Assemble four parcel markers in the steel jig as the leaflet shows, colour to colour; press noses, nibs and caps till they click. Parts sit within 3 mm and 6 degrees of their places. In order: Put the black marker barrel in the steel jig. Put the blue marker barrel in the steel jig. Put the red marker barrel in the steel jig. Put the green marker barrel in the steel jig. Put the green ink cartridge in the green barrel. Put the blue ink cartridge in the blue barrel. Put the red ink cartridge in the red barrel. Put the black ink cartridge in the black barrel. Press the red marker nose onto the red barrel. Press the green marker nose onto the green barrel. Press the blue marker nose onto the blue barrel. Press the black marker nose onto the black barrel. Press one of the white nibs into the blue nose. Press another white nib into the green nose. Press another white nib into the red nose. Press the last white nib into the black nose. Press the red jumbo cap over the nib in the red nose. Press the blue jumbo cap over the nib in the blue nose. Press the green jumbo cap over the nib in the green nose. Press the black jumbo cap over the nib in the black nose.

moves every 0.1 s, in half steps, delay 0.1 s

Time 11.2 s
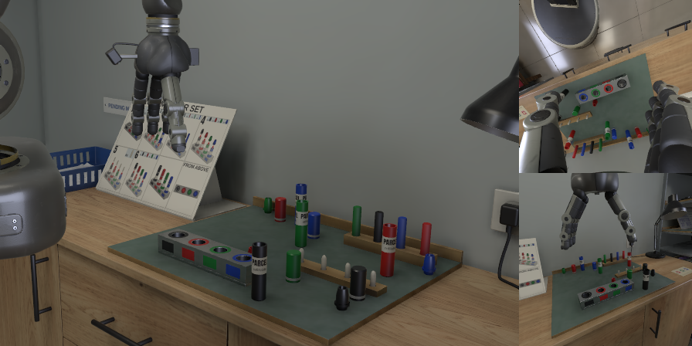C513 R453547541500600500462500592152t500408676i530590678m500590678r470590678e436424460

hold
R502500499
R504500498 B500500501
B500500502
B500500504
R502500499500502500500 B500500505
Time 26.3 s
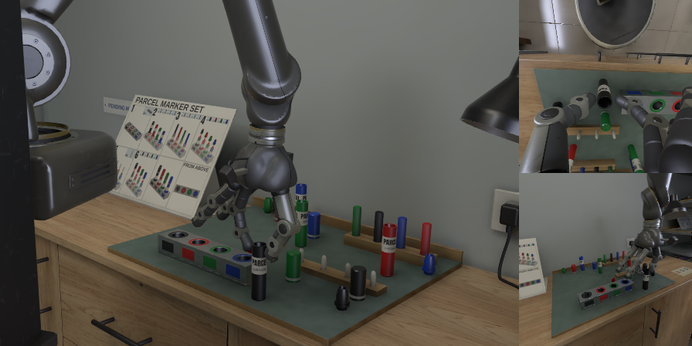C513 R497590509496600503428495569031t500472676i530624657m500526678r470624657e462430491

Rt500505500m500495500
Rt500505500m500495500
Rt500505500m500495500
Rt500504499i500499501m500494498r500499501
Rt500510496i500494505m500483493r500494505
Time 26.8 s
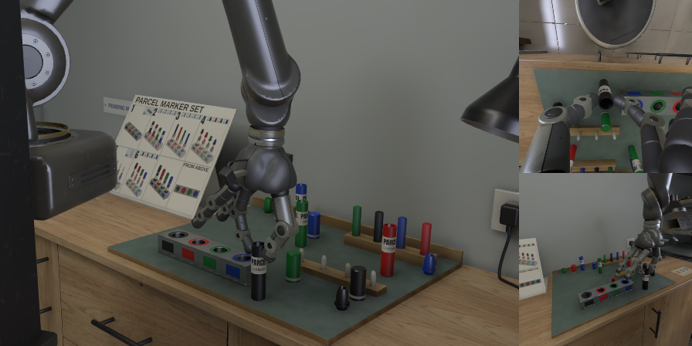C513 R497590509496600503428495569022t500477676i530624657m500522679r470624657e463430491

Rt500517492i500493506m500473487r500493506
R500496500t500518492i500492506m500472487r500492506
R498482501t500519492i500492506m500471487r500492506
R496464504i500492506r500492506
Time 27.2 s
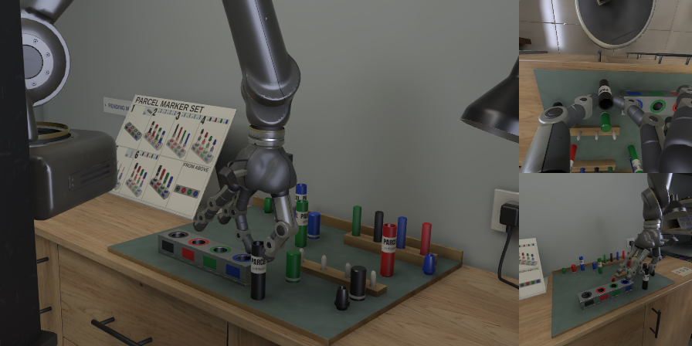C513 R497589509496600503428495569019t500478675i530618662m500520677r470618662e462430491

R487444518i500492505r500492505
R473432536i500492505r500492505
R455444558i500492505r500492505
R442466576i500492505r500492505
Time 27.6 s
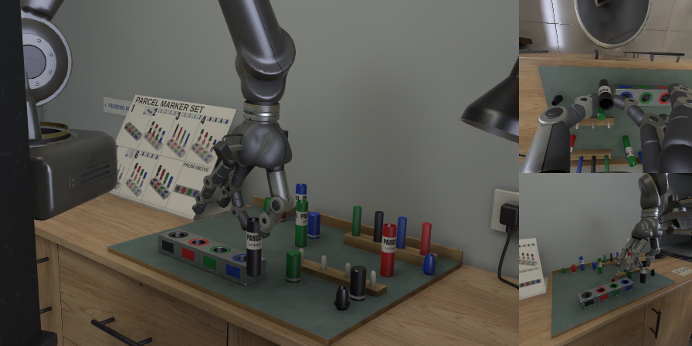C513 R494578513496600504428495569019t500478675i530608669m500520677r470608669e451424488

R436488586i500492505r500492505
R435500589i500493504r500493504
R434504587
R434504587
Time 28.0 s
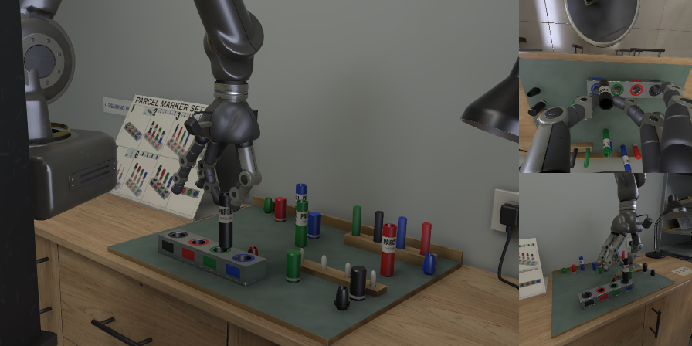C513 R478574533496600503428495569019t500478675i530599675m500520677r470599675e441422496

R434504587
R434504587503498501500
R438506582
R446508570e476514541
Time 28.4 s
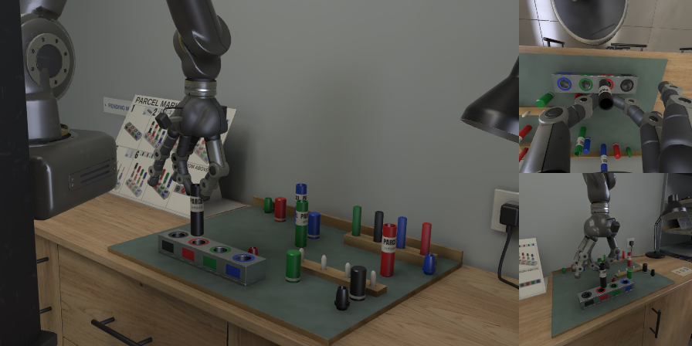C513 R465575551496600503427495569019t500478675i530598676m500520677r470598676e437424502

R463510550e481512534
R479510529e495508521
R493506513e502504508
R497502504
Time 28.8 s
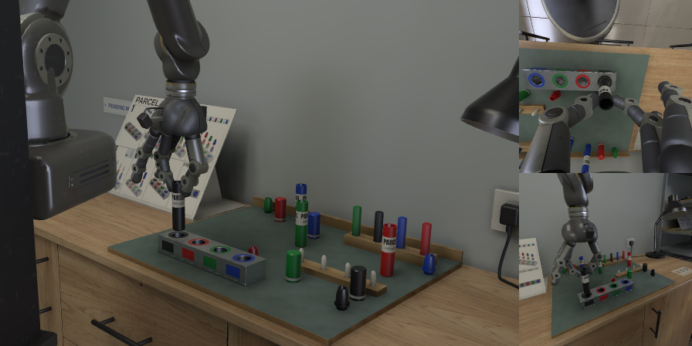C513 R456577562496600503427495568019t500478675i530598676m500520677r470598676e433427510

R498500501
hold
hold
hold
